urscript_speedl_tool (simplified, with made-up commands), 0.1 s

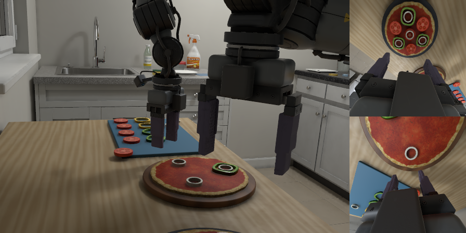R -13 249 818, 0 100 0, -48 0 -88, 57. L 94 146 431, 0 100 0, -83 0 56, 94. Base. Camera 1180, 1 23 97, 100 -4 0

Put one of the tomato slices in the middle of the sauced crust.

right: speedl(in_tool([-0.248, 0.015, 0.011, 0.00, 0.00, 0.00]), a=5)
right: rq_move(101)
left: speedl(in_tool([0.000, 0.000, 0.000, 0.00, 0.00, 0.00]), a=5)
left: rq_move(0)
set_base([0.000, 0.000, 0.00])
